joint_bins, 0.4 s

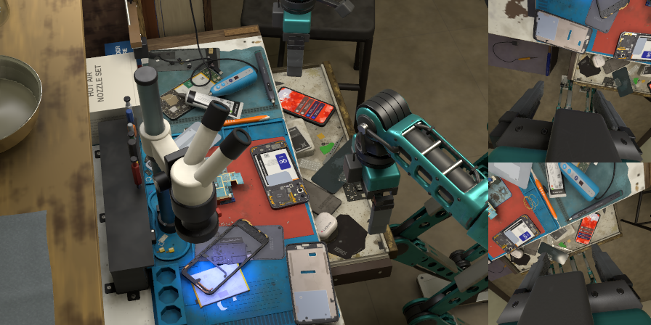R joints 114 45 -101 91 -73 95 -119, 480 -226 151, 1 1 -100, -25 -97 -2, 81. L joints 111 38 -92 98 108 -98 61, 441 151 159, 0 0 -100, 0 -100 0, 94. Torso joints 27. Camera 752 868 1192, -9 -63 -77, -98 18 -2

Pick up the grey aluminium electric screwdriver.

123 135 123 130 120 117 178 193 128 128 128 128 128 128 128 255 128
